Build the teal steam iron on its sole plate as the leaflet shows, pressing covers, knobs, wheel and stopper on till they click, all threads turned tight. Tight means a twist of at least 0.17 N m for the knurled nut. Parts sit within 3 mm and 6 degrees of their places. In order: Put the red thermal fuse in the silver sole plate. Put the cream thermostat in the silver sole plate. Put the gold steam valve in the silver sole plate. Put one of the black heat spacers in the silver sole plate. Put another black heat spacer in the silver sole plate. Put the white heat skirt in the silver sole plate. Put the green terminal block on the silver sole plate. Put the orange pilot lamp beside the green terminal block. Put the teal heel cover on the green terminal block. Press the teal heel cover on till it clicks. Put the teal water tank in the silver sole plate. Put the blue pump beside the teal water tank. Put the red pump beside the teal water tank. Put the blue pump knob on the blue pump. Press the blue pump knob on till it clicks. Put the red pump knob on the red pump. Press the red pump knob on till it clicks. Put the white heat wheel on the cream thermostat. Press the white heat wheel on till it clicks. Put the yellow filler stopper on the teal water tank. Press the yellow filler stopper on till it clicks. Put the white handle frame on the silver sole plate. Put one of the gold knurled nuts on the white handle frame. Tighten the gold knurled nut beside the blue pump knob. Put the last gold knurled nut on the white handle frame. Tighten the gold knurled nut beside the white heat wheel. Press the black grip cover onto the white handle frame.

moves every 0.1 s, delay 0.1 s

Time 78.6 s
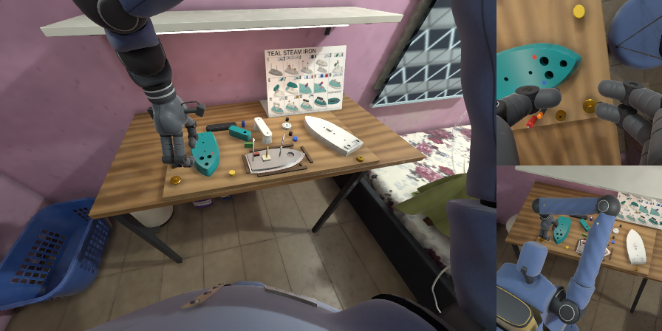C548 R453588341507600502493503400041t500467659i515531661m485531660e551460339 E503548

R470533491498504504500e478528519
R484532496499502503500
R495523498
R500512498
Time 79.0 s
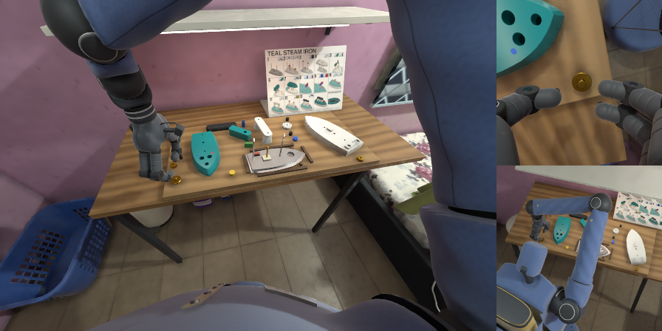C548 R439599337502600500487500401041t500467659i515531661m485531660e540469345 E503548

hold
hold
hold
R499507499
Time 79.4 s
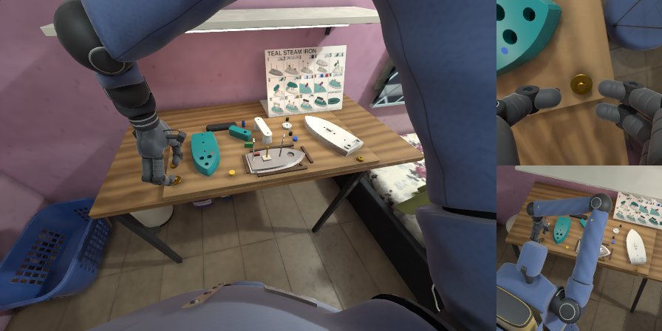C548 R439602337501600500487500401041t500467659i515531661m485531660e539472347 E503548

R499514499
R498518499
R498517499
R499516498
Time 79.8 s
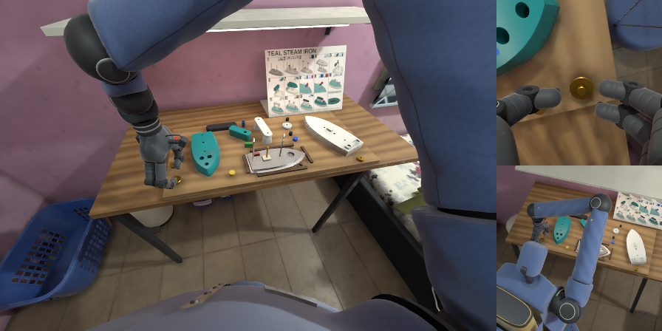C548 R439608337501600500487500401041t500467659i515531661m485531660e537476349 E503548

R500513498
R500506499
R500501499
hold
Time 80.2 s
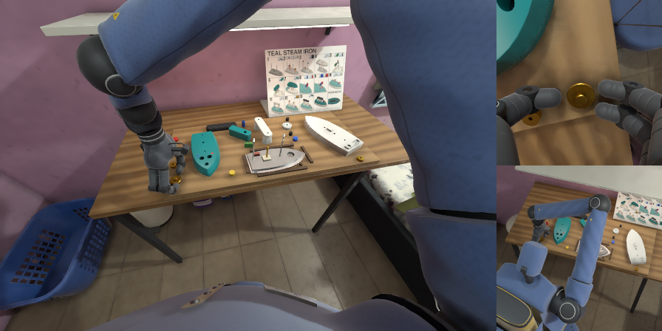C548 R439613337501600500487500401041t500467659i515531661m485531660e536478350 E503548

Rt500506500i500494500m500495500
hold
Rm500495500
Rt500503500i500494500m500495500
Ri500494500m500495500
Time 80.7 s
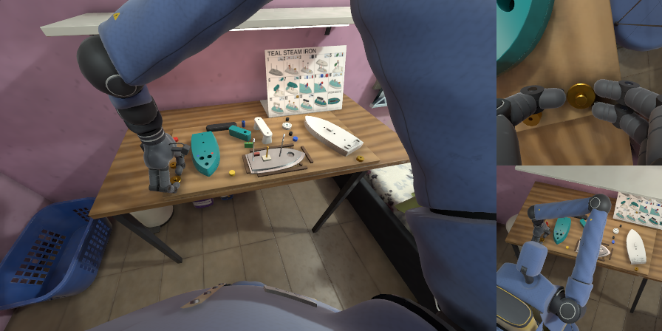C548 R439613337501600500487500401031t500473659i515526661m485526660e536478350 E503548

Rt500502500i500494500m500495500
Rt500503500i500494500m500495500
Rt500499499i500499499m500499500
Rt500501498i500498498m500499499
